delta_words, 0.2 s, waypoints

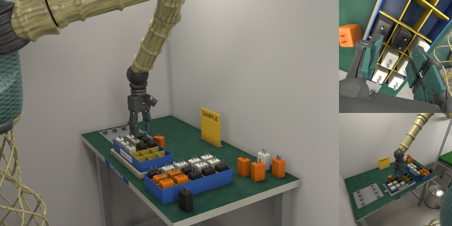R -147 544 1562, -2 100 -1, -76 -2 -65, 52. Base. Camera 674, -2 29 96, 100 5 0

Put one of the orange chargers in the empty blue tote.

R right 41 away 39 tipaway 1 ccw 14 tipright 1 B500500500
